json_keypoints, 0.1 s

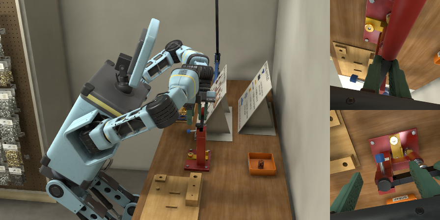R 432 -12 239, 0 0 -100, 0 100 0, 74. L 476 93 190, 2 -50 -87, 100 5 0, 14. Base. Camera 617 -1642 1041, -16 89 -42, 99 17 -3
{"right": {"points": [432.2, -12.9, 358.5, 432.5, -59.4, 238.3, 432.5, 34.7, 238.7]}, "left": {"points": [473.3, 152.9, 294.5, 492.2, 94.2, 190.2, 458.8, 92.7, 190.4]}, "base": [0.0, 0.0, 0.000]}

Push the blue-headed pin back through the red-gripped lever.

{"right": {"points": [431.9, -13.1, 358.9, 432.1, -59.6, 238.7, 432.1, 34.4, 239.1]}, "left": {"points": [479.0, 150.3, 295.1, 489.2, 90.8, 190.9, 469.2, 90.6, 191.0]}, "base": [-0.1, 0.0, 0.000]}
